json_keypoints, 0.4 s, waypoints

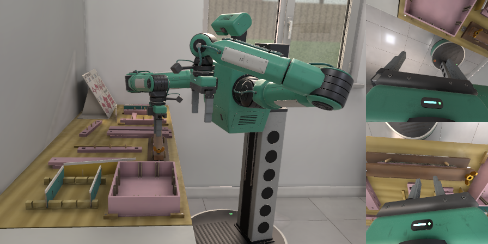R 431 71 110, 0 1 -100, -3 100 1, 33. L 373 435 275, -1 0 -100, 0 -100 0, 110. Base. Camera 718 1371 506, -28 -92 -25, -96 28 4
{"right": {"points": [431.1, 70.1, 229.9, 431.9, 44.6, 109.7, 430.1, 97.5, 110.1]}, "left": {"points": [373.5, 435.3, 394.5, 372.7, 370.1, 274.7, 372.7, 500.1, 274.4]}, "base": [0.0, 0.0, 0.000]}

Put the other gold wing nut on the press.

{"right": {"points": [409.6, -61.6, 229.9, 421.6, -84.9, 109.8, 396.2, -38.4, 109.9]}, "left": {"points": [373.5, 435.0, 394.6, 372.7, 370.0, 274.6, 372.7, 500.0, 274.5]}}
